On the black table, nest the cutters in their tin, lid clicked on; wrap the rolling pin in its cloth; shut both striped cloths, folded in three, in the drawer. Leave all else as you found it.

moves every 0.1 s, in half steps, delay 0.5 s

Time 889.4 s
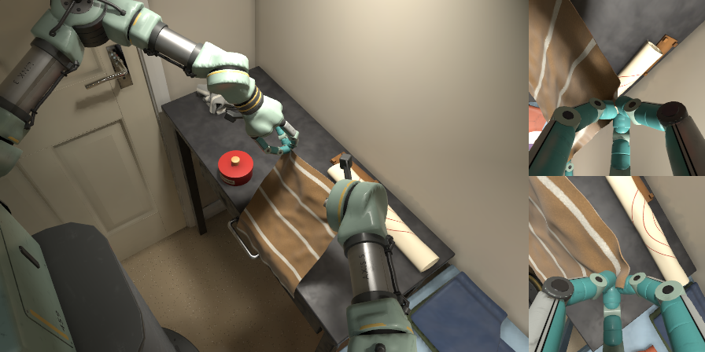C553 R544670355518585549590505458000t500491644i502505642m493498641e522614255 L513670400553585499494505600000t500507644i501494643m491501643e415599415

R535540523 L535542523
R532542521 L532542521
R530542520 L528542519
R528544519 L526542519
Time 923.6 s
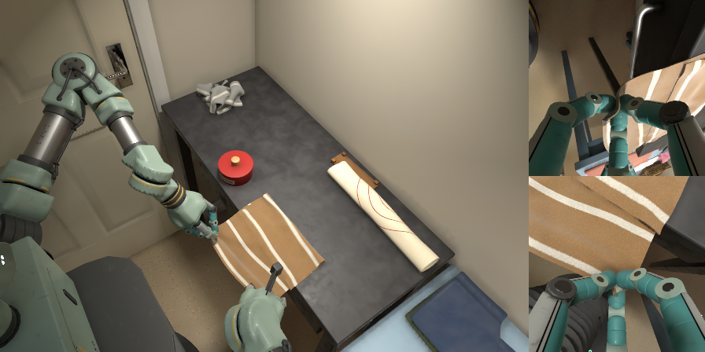C553 R499718326509588547560533427000t500492645i507503645m492504645e520653234 L467718370546588492543486589000t500509645i508495645m495499644e395643424

hold
hold
hold
hold
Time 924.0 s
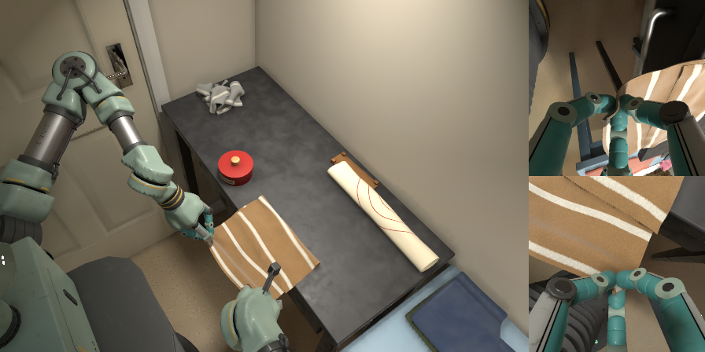C553 R498718324508590543558531424000t500492645i507503645m492504645e520650236 L465718368542590492541489590000t500509645i508495645m495499644e396641423

R498494499 L498494499
R500492500500502500500 L500490500500498500500
R502486501499504502500 L503482502499496502500
R502480504497504501500 L505476503501494503500
R504476505496506502500 L506470506501494503500
R507472507496506502500 L507466507499492504500e501472488
R509470508496508502500 L511464509499492504500
R511470509496508502500 L514462512499492504500
R514470512496508502500 L516464513499492504500
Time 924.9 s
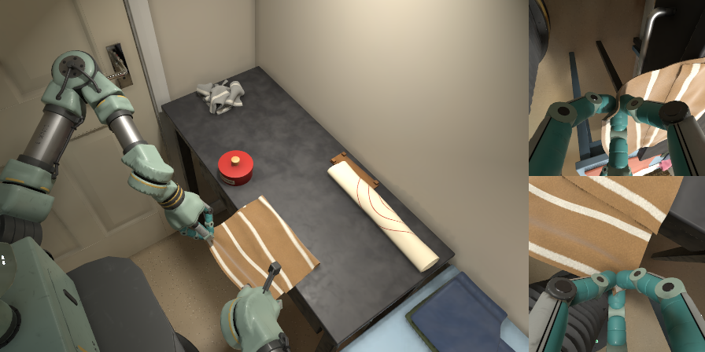C553 R498718324508590543557531424000t500492645i507503645m492504645e520650236 L465717368542590492541489591000t500509645i508495645m495499644e396640423

R517470514494508501500 L521464516499492504500
R521470516494508501500 L523464515499492504500
R522472517494508501500 L526466519501492506500
R524474518497508501500 L527468520501492506500
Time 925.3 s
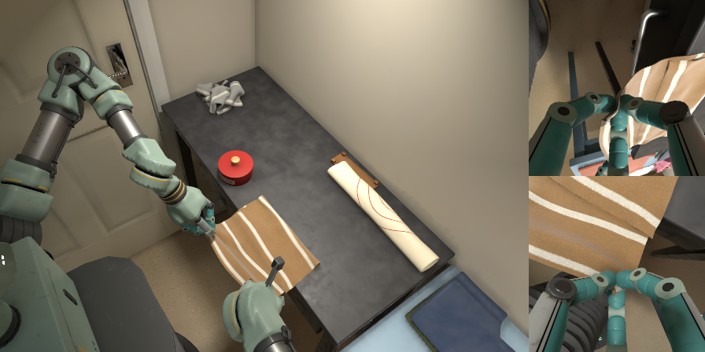C553 R499714326508591541554530422000t500492645i507503645m492504645e519647238 L466713370540591493538490592000t500509645i508495645m495499644e396637421

R524476518497508501500 L529472522502492504500
R524478518497508501500 L531476523501492503500
R526482519496508502500 L532480524499492504500
R527484520496508502500 L534484525499492504500
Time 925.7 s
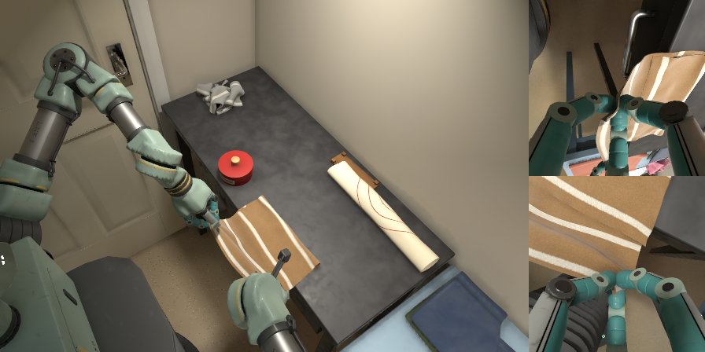C553 R501710328509592538551529419000t500492645i507503645m492504645e519644240 L469708372538592494534491594000t500509645i508495645m495499644e396634420

R527488520496508502500 L534488525499492504500
R527492520496508502500 L534492525499492504500
R527496520496508502500 L532496524499492504500
R527500520496508502500 L532500524501492503500
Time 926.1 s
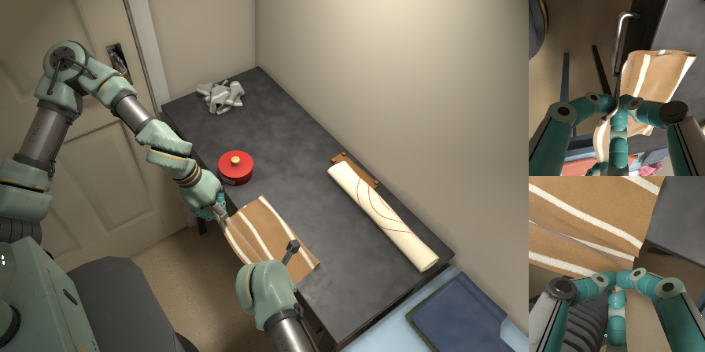C553 R505707330510593536547528416000t500492645i507503645m492504645e518642242 L473704375536593496531492595000t500509645i508495645m495499644e398631418

R527502520496508502500 L532504524501492503500
R527506518494508501500 L532508524501492503500
R526508519496508499500 L532512524499492504500
R524512518496508499500 L531516523501492506500
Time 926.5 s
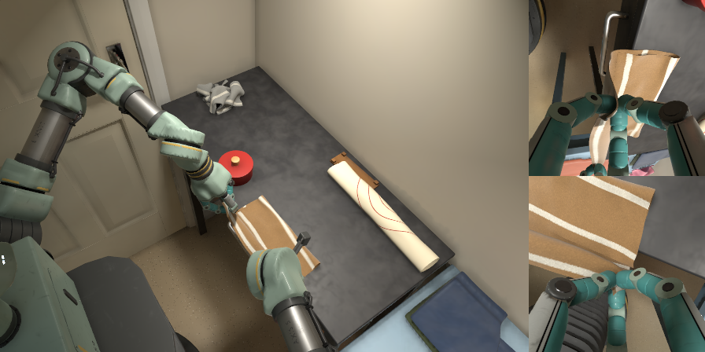C553 R510705334510594534543526414000t500492645i507503645m492504645e518641246 L479702379534594497527493596000t500509645i508495645m495499644e401631417

R524516518497508501500 L529520522501492506500
R522518517496508502500 L527522520501492506500e533512490
R521520516496508502500 L526526519499492504500e532514492
R520520513496510502500 L524526518501492503500
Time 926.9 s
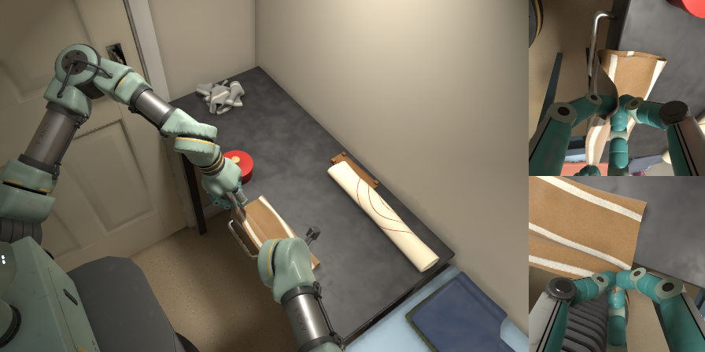C553 R514705337510595531539525411000t500492645i507503645m492504645e518641249 L485702383532595498523494597000t500509645i508495645m495499644e404632416

R518522512497508501500 L522528517501490503500
R516522513497508501500 L519530515501492503500
R516524513497508501500 L517532514499492504500
R514524512496508502500 L516532513499492504500
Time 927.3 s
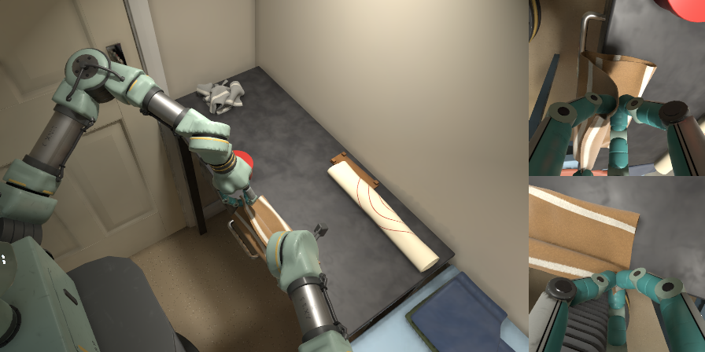C553 R518708340511595529535523409000t500492645i507503645m492504645e519642253 L489706386529596500519494598000t500509645i508495645m495499644e409634415

R511522509496508502500 L514530512499492504500
R508518506 L511524509501494503500
R505512503497504501500 L507516507
hold
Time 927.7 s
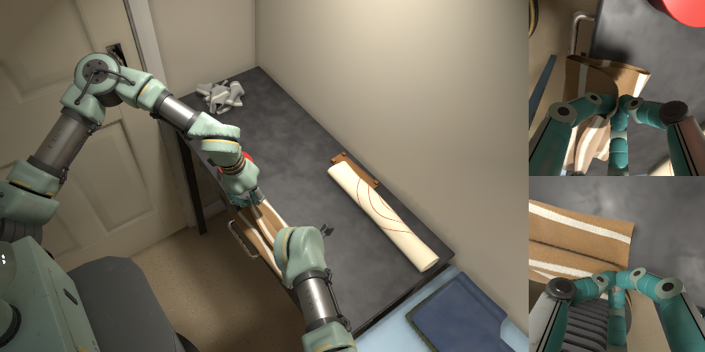C553 R520711342511596526531522408000t500492645i507503645m492504645e519644257 L493710389528596501515495599000t500509645i508495645m495499644e413636414

hold
L499500502500498500500
hold
hold
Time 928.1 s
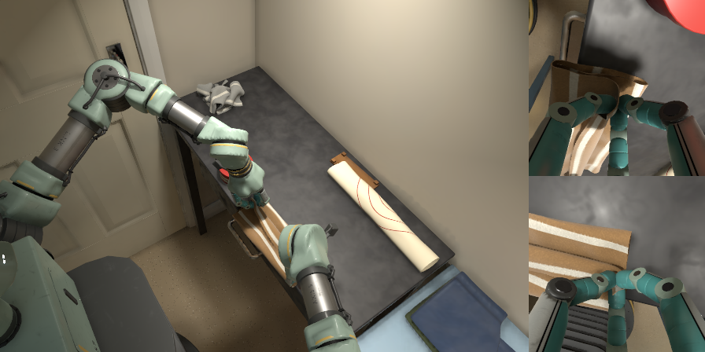C553 R523715344510597524527520406000t500492645i507503645m492504645e519646260 L496715391525597501511496599000t500509645i508495645m495499644e416639413

hold
hold
R498498499
hold
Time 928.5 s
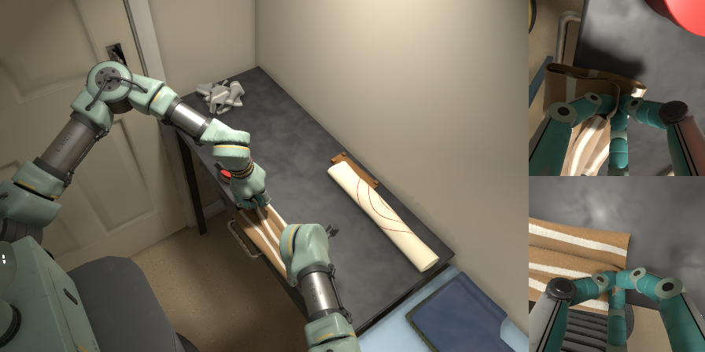C553 R523716344511597523526520406000t500492645i507503644m492504645e519647261 L496717392525597502510496599000t500509645i508495645m495499644e417640413

R498498499500502500500
R501496498502504504500 L498496499497496501500
R501496498503510509500 L497494501490492501500
R502494497506514516500 L497494501483486501500
R504494498507520522500 L498492503477480502500
R504492498507524526500 L498492503472476503500
R504492498507526529500 L499492504469474503500
R504492498508528532500 L499492504467472502500
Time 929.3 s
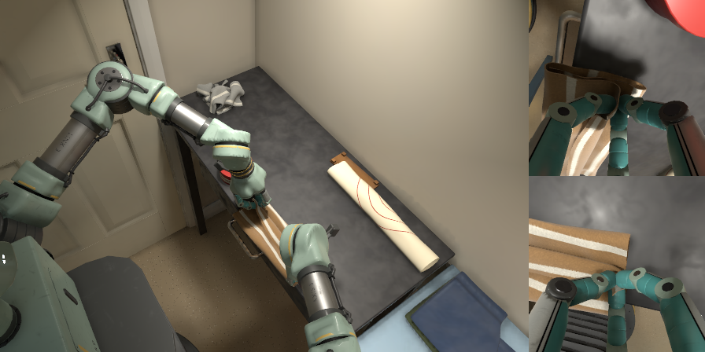C553 R523716344510597523525520405000t500492645i507503644m492504645e519647261 L496717392525597501509496600000t500509645i508495645m495499644e417640413

R502492497510528533500 L499492504467472502500
R502492497510528533500 L499492502467472502500
R504492498511528531500 L499492502467472502500
R504492498511528531500 L498492503467472502500
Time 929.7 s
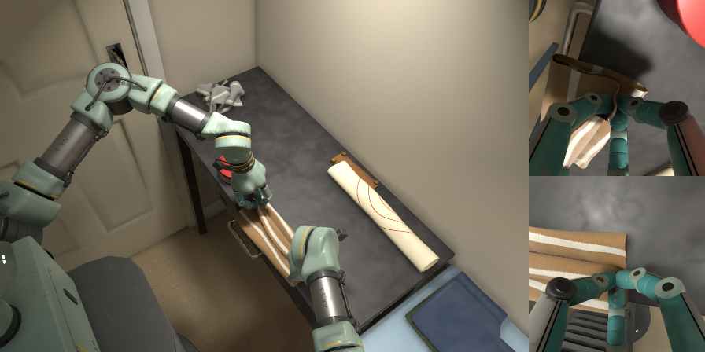C553 R524716344502596526513526404000t500492645i507502644m492504645e520649259 L496716392524597492499508600000t500509645i507495645m495499644e416642415

R504492498509528530500 L499492504469472503500
R503492499506528530500 L499492504471472505500
R503494499503526531500 L501494503470474509500
R504496501500526533500 L501496503471474512500
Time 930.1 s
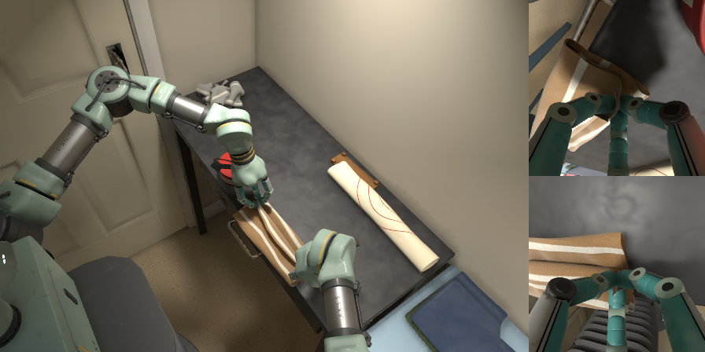C553 R524715344491595530496530405000t500492645i507502644m492504645e521653256 L496715392525595481486523596000t500509645i507494645m495499644e414646418

R504498501495524533500 L502500504472474517500
R505500503491524532500i484493490m516490489 L504500505474476521500
R505500503488524533500 L504500505475476524500
R505502503485524533500 L504500505475476524500
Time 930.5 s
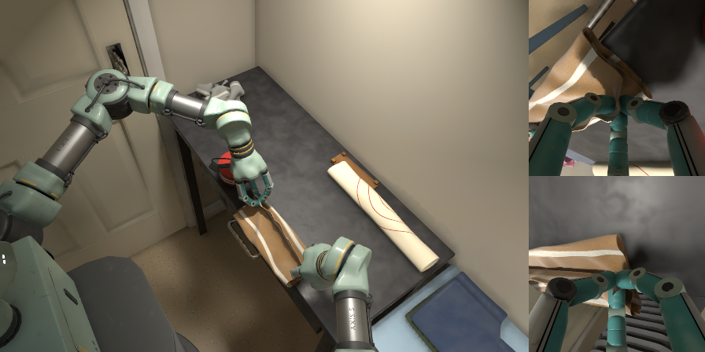C553 R525714345480591537475532409000t500492645i507502644m492504645e522657253 L497714393527591468470539587000t500509645i507494645m495500644e411651420

R505500503485524533500 L504502505475476524500
R504502505485522533500 L504502505475476524500
R505502503485522533500 L504502505476476525500
R505502503485522533500 L503502502475476527500
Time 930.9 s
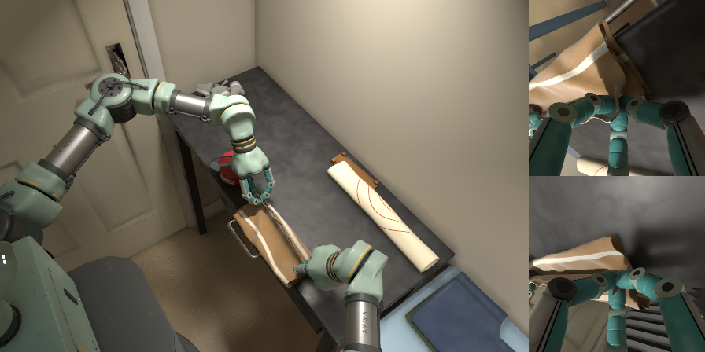C553 R525714345470587538459524412000t500492645i507502644m492505645e523660254 L497714393524588458455548575000t500509645i507494645m495500644e412654421

R505502503486522532500 L504500505476478525500
R505502503487522530500 L503502502477480523500
R503504502489518524500 L502504504481482518500
R503504502491514518500 L502504501486486514500
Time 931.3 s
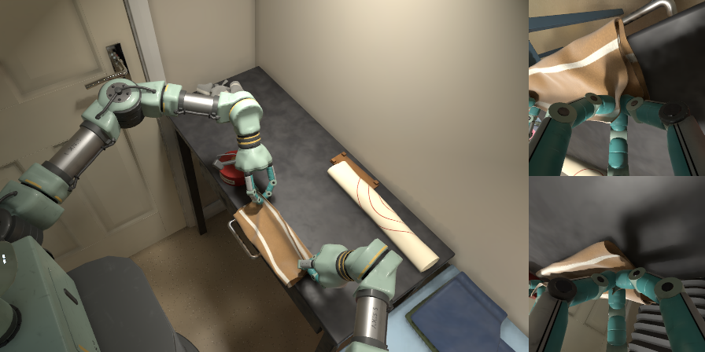C553 R526714346459584536445509417000t500492645i507502644m492505645e523662258 L498715394518584449440551562000t500509645i507494645m495500644e416656419

R502506501495508511500 L502506501
R502506501 L500506500
L498506499498498503500
R500504500 L498504499
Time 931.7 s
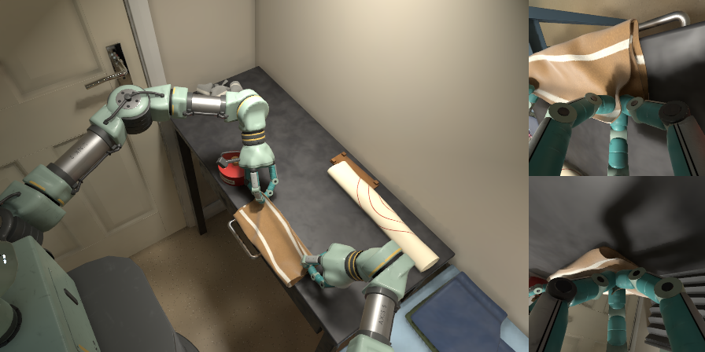C553 R527715346450579536436493424000t500492645i507502644m492505645e522665263 L499715395514579441427549548000t500509645i507494645m495500644e420659417

hold
hold
hold
hold
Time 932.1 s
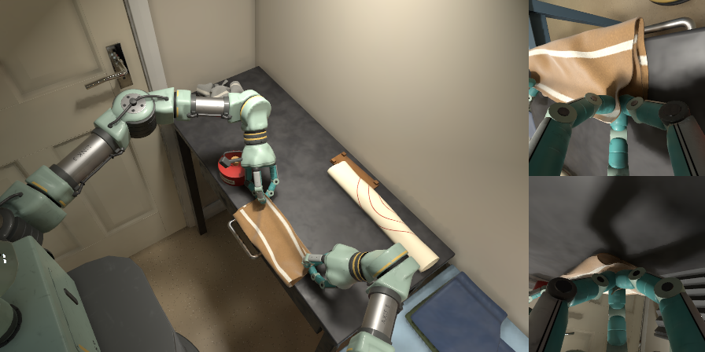C553 R528716347446577536433487427000t500492645i507502644m492505645e522666265 L499716395513577438423547542000t500509645i507494645m495500644e423661416

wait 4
Rt500512493i485493490 Lt500491495i486510491m513505492
R498496499t500509495i489496493m512493493 L498496499t500493496i489508493m510503494
Rt500500499i498501499m503498498 Lt500494497i490507494m509502495
R500494500t500495501i504505502m496502501 Lt500496498i494505496m505500497
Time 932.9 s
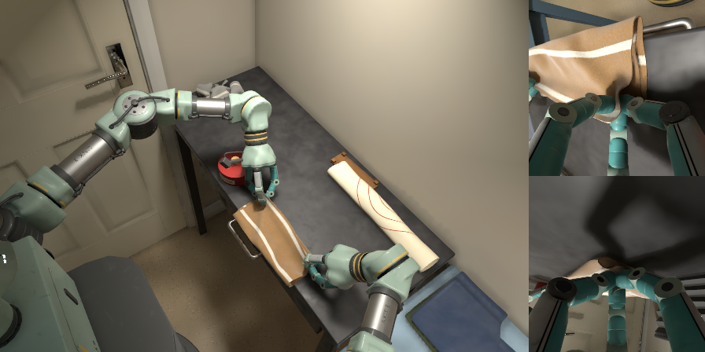C553 R528717347446576536433487427000t500492645i507502644m492505645e522667266 L499717395512577437422547542000t500509645i507494645m495499644e423662416

Rt500492501i507506502m494503501 L498496499t500503501i501501500m497496501
Rt500491502i508507503m492504502 L498494499t500507502i507498502m492493503
R498494499t500495501i506504501m495503501 Li507498502m492493503
R500494500t500497500m497502500 L499494502t500507501i508496501m492493502
R503494499i502501500m498501500 L501494503t500503500i504498500m496497500
R509494497 L502494508t500503500i503498500m497498500
R516492494t500499500 L501492513t500501500
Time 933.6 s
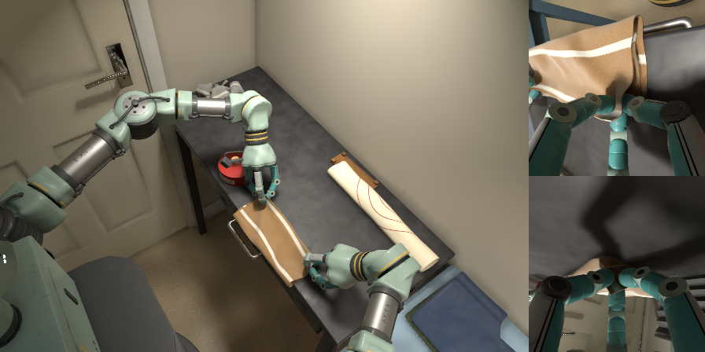C553 R529717347446576536433487427011t500486646i511506646m488507646e522667266 L500717395512577437422547542003t500511645i508494645m492498644e423662416

R522492493 L503492517
R524490492 L504490519
R524490492 L504490519501500498500
R523488491501498496500t500499500i501500500m499501500 L502488518502502497500t500501500
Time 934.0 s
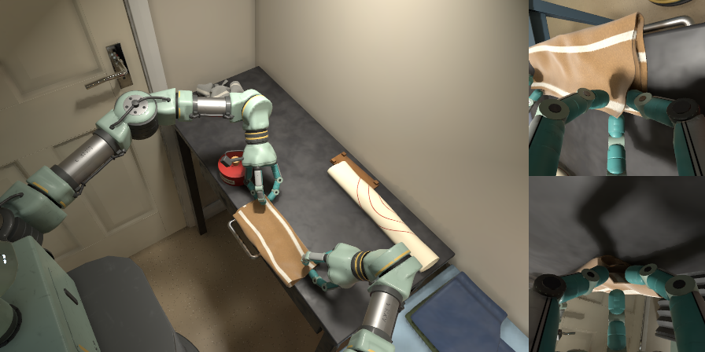C553 R529716347446576536433487427021t500482646i516509647m484509646e522667267 L500716396513577437422547542020t500518647i515491646m485491646e424662415

R515482491503494488500 L500482514508504491500
R507474493506490480500t500498500i502501500m499501500 L499474509515508488500t500502500i501499500m499499500
R500466493509486472500t500499500i501501500m499501500 L496466502521510483500
R494462494512482467500t500498500i502501500m498501500 L495462497525512480500t500503500i502499500m498499500
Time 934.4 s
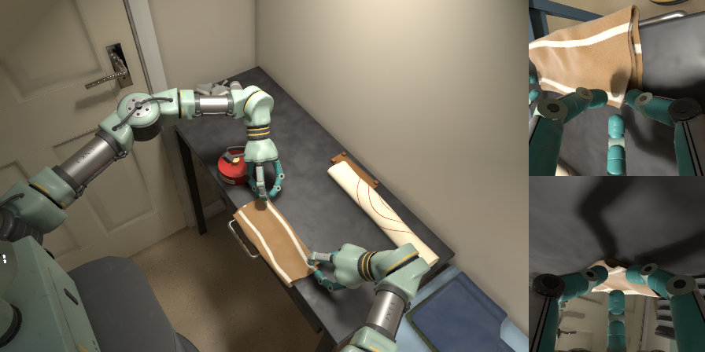C553 R533715347446576536433487427022t500481647i516510647m484509646e521666269 L501715399512577437422547542022t500519647i517490647m483490647e426662414

R493458493514480464500t500499500 L494458491527514477500t500501500
R493460493514480461500t500498500 L494458491529514478500t500502500i502499500m498499500
R492458494514480461500t500499500 L494458491529514478500t500501500
R492462494513480463500t500499500i501501500m499501500e498466470 L494460491528514480500
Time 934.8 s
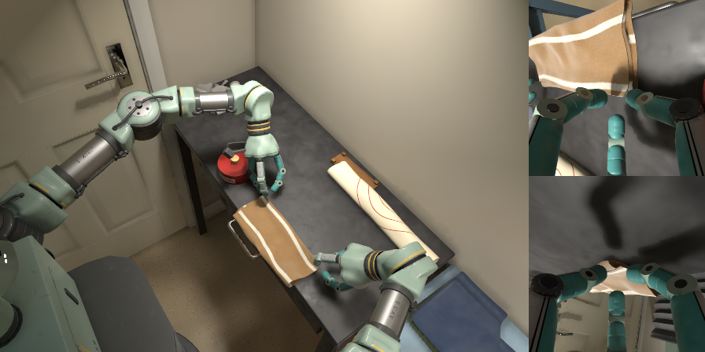C553 R536714346449578535434490426024t500480647i517510647m483510646e521664269 L502714401514578439424548544023t500520647i517490647m483490647e426661414

R493466496511484469500e497468476 L494466494524512482500m499500500
R493474496508488477500 L496474495519508486500
R495482497506492487500 L497484498511506491500
hold
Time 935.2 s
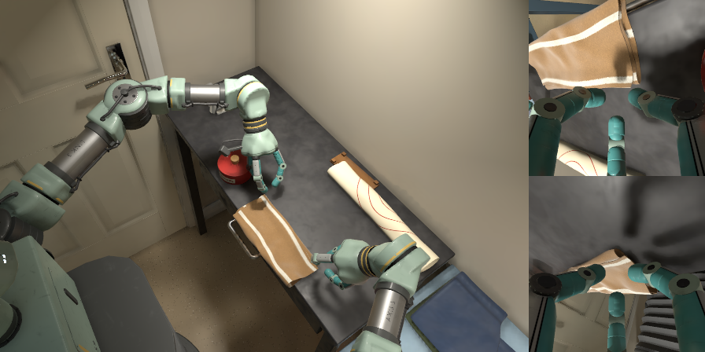C553 R535708345460584536441507419028t500478647i519511647m481511646e522659263 L501708401519584449433549556027t500522647i519489647m481489647e421654416

R498494499
L497496498
L497496498
hold
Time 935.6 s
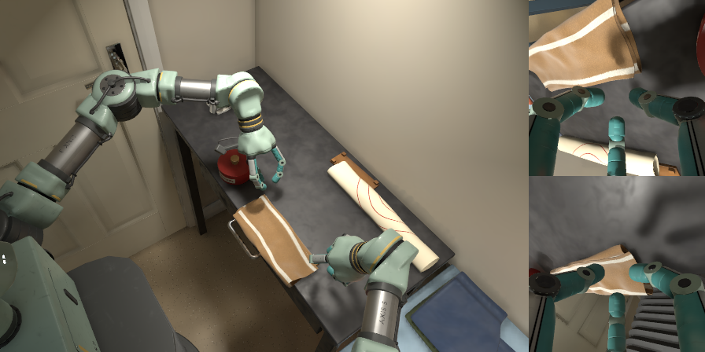C553 R535703345472588538452522415030t500477647i520512647m480512646e521654258 L501703400525588460442546567029t500523647i519489647m480489647e416649417

hold
R489498498501500496500
R478496500504498491500
R460494502509496479500
R443492503512492472500
R428490503514490464500
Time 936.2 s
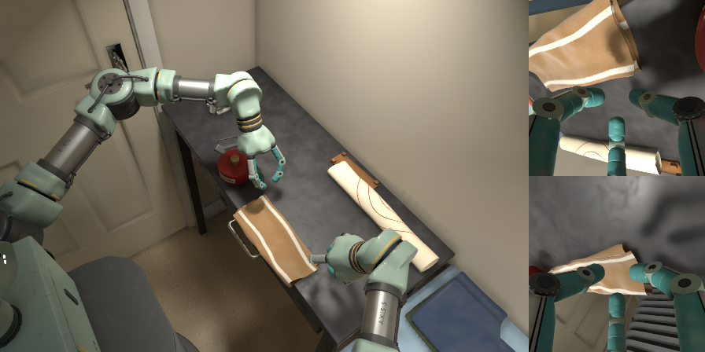C553 R535702345473588539453523415030t500477647i520512647m480512646e521653257 L501703400526589461443546568030t500523647i519489647m480489647e415648418

R417490505518490459500
R413490505519490457500
R409490507520488456500
R408492509519488457500
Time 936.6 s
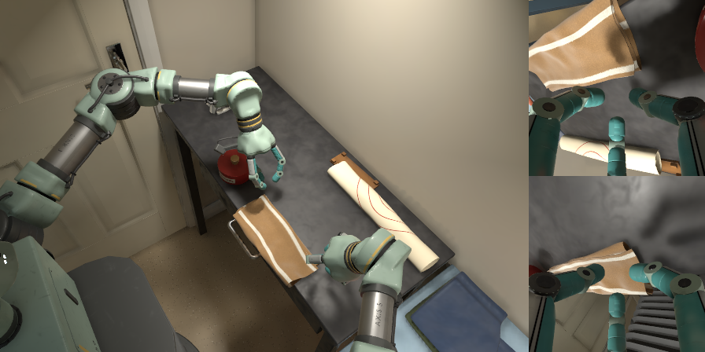C553 R533702345476589540455526415030t500477647i520512647m480512646e521652255 L501703400525589461443546568030t500523647i519489647m480489647e415648418

R409498511517488456500t500498500i501501500m499500500
R409508519510488456500
R409520526504490455500t500497500i502501500m498501500
R409532533497492455500m498501500
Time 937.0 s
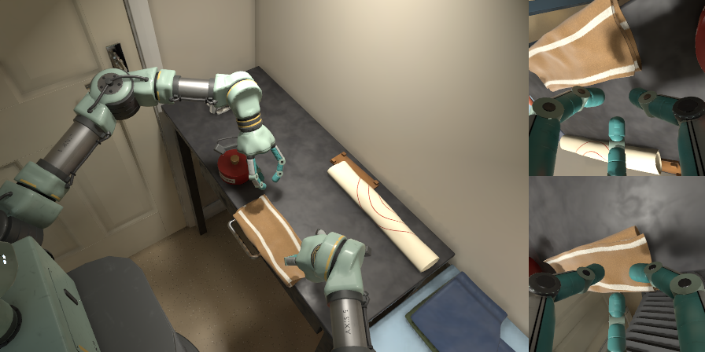C553 R523701346492588546466541415030t500477647i520512647m480512646e521650248 L501702400525589461443546568030t500523647i519489647m480489647e415648418

R410540539490494453500t500498500i503501500m497502500
R410546541489494452500
R409548543487494451500t500497500i503502500m497502500
R409550543488494453500t500498500m498501500
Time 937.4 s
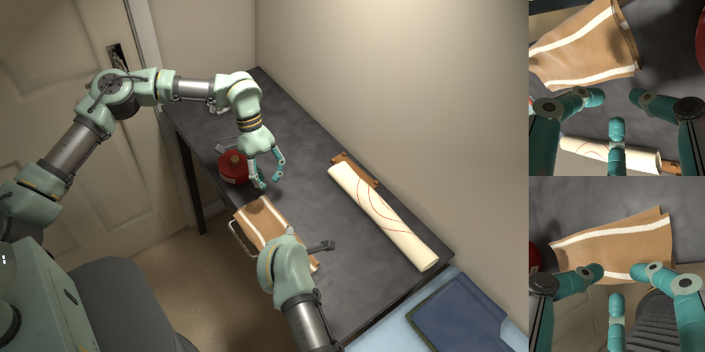C553 R510701348510584553482554418032t500476647i520512647m480512646e520646248 L501702400525589461443546568030t500523647i519489647m480489647e415648418

R412550542488496453500t500498500i502501500m498501500
R419552540488496456500
R430554537490496460500t500499500
R448560535493498467500e406516632
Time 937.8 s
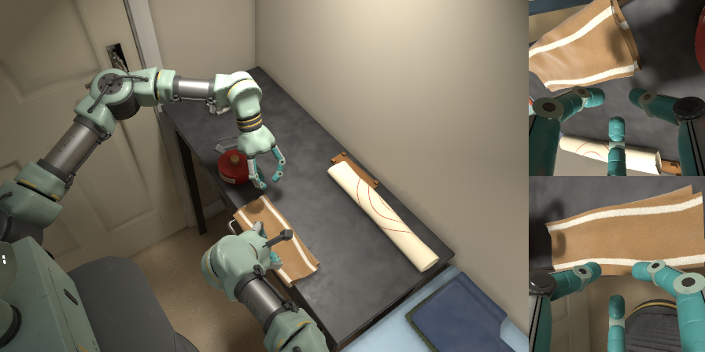C553 R497707353528581551499554416037t500473647i523513647m477513647e516640266 L501703400525589461443546568030t500523647i519489647m480489647e415648418

R466564533496500473500
R483568529497502479500
R493570529498502484500
R497568527499502487500
